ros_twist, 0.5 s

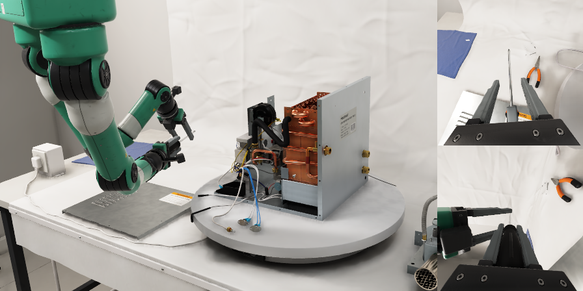R 387 272 184, 74 68 0, 0 0 -100, 27. L 426 309 194, 47 43 -77, 68 -74 0, 48. Base. Camera -228 -1249 689, 43 85 -30, 88 -47 -6

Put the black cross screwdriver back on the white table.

right_twist: {linear: {x: -0.001, y: -0.002, z: -0.002}, angular: {x: 0.00, y: 0.00, z: 0.00}}
right_gripper: {position: 0.000}
left_twist: {linear: {x: 0.000, y: 0.000, z: -0.003}, angular: {x: 0.00, y: 0.00, z: 0.00}}
left_gripper: {position: 0.048}
cmd_vel: {linear: {x: 0.000, y: 0.000}, angular: {z: 0.000}}
